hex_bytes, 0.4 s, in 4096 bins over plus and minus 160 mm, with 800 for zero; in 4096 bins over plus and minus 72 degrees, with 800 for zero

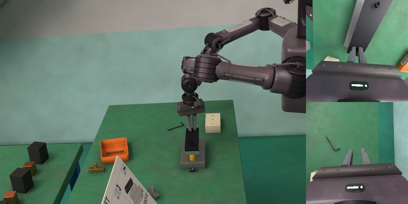R 81 895 2145, -54 81 23, 0 -28 96, 26. L 80 942 1815, 0 100 0, -98 0 -19, 9. Base. Camera 1053, -4 41 91, 100 9 0

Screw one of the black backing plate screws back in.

800800800800800800C46800801800809802D24FF3800800800
